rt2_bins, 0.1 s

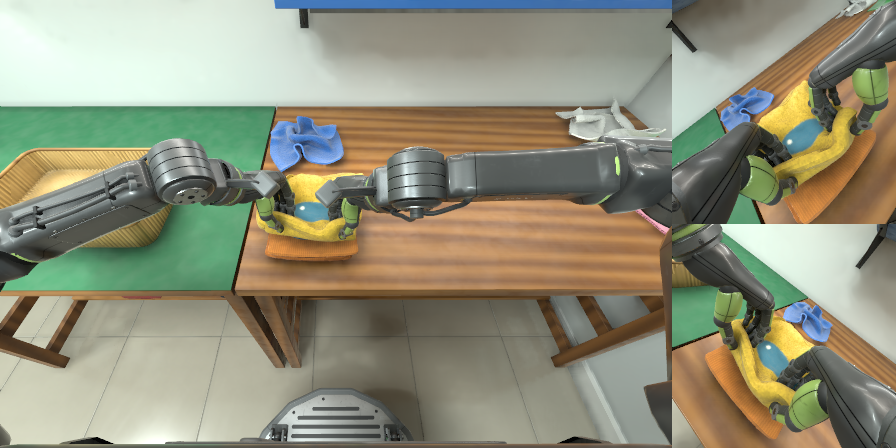R 431 -6 72, -6 20 -98, 94 35 1, 22, tips 16 26 124, 21 61 126, 4 65 125, -12 64 122, -28 64 109. L 447 101 69, -7 -20 -98, -94 34 0, 20, tips 15 -29 125, 21 -63 126, 4 -64 125, -13 -64 122, -28 -64 109. Base. Head 0 52. Camera 98 1 494, 62 0 -78, 0 -100 0

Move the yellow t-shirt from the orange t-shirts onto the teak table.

0 129 128 128 128 128 128 224 128 129 128 128 126 128 128 127 128 128 126 128 128 127 128 128 128 128 128 128 128 230 128 126 128 128 130 128 128 129 128 128 129 128 128 129 128 128 128 128 128 128
